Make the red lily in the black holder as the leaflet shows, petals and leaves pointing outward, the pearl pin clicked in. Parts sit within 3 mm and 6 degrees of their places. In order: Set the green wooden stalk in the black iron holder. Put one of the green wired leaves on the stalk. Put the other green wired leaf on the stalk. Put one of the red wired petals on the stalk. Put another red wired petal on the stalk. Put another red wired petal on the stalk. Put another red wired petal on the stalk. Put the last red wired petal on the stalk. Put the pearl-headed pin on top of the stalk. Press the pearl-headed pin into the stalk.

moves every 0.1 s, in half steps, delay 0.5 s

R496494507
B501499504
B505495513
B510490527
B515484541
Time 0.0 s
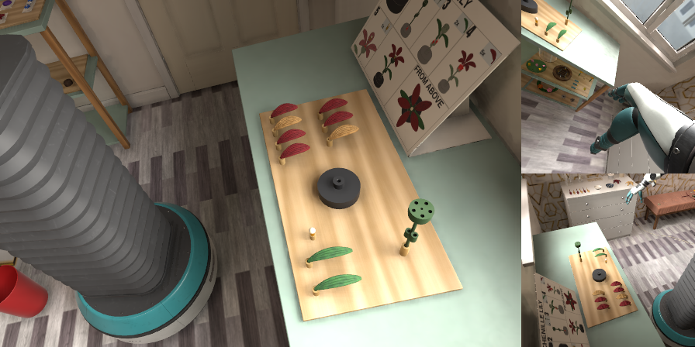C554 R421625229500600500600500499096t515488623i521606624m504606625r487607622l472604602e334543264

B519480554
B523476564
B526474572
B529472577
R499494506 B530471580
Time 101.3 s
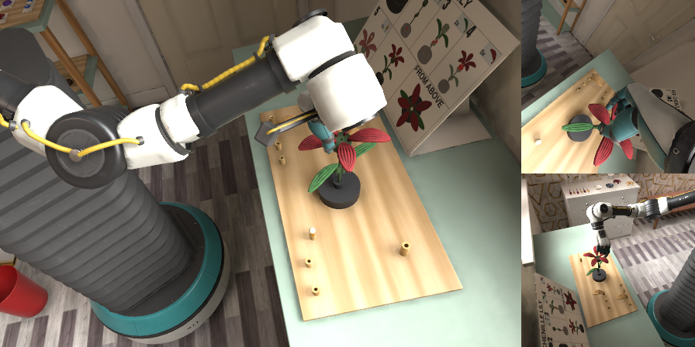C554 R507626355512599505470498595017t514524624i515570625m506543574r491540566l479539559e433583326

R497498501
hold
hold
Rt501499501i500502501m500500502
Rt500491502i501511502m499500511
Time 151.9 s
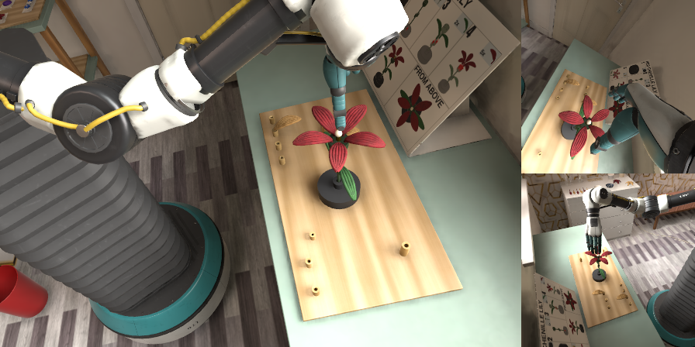C554 R514605358500600500510500599096t515488623i521606624m504606625r488607622l472604602e438576331

done
